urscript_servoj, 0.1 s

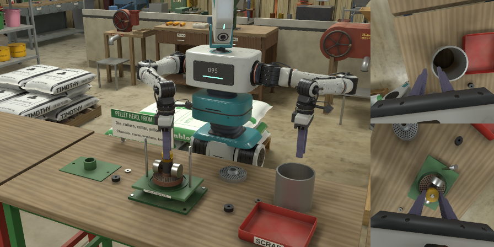R joints 96 -2 -94 50 97 -91 116, 560 11 187, 0 0 -100, 90 43 0, 40. L joints 104 99 -94 120 93 -99 -65, 307 461 189, 0 0 -100, 100 6 0, 34. Torso joints 383. Base. Camera 1768 793 879, -80 -47 -37, -50 87 -1
servoj([1.6775, -0.0303, -1.6389, 0.8763, 1.6950, -1.5828, 2.0273]) # right
rq_move(175) # right
servoj([1.8086, 1.7245, -1.6419, 2.0918, 1.6208, -1.7278, -1.1386]) # left
rq_move(187) # left
set_torso([0.383])
set_base([0.000, 0.000, 0.0000])

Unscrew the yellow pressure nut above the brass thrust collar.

servoj([1.6737, -0.0314, -1.6309, 0.8772, 1.6869, -1.5864, 1.9123]) # right
rq_move(195) # right
set_base([0.000, 0.000, -0.0004])
